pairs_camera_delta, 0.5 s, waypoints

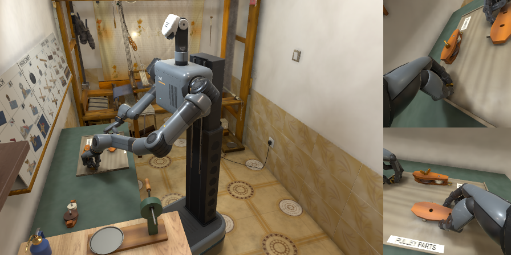R -499 94 1608, 10 99 -2, -99 10 -9, 21, tips 16 16 123, 25 64 125, 6 44 73, -13 40 65. L -526 210 1394, -2 89 46, 90 21 -37, 7, tips 17 -31 123, 24 -53 124, 6 -56 125, -13 -40 65. Base. Camera 872, 2 -88 -47

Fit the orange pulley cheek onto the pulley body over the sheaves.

R: position x=-5 y=-21 z=-55 grip=-16 thumb thumb_x=+3 thumb_y=+21 thumb_z=-4 index index_x=-2 index_y=-20 index_z=-7 middle middle_x=+0 middle_y=+0 middle_z=-6 ring ring_x=+0 ring_y=+0 ring_z=-6 | L: position x=+7 y=-31 z=-45 rotation rx=-0.1 ry=+1.3 rz=+0.6 grip=-7 thumb thumb_x=+0 thumb_y=-14 thumb_z=-3 index index_x=+0 index_y=+4 index_z=-1 middle middle_x=+0 middle_y=+10 middle_z=-4 ring ring_x=+0 ring_y=+0 ring_z=-6 | base forward=+0 left=+0 turn_left=+0.0
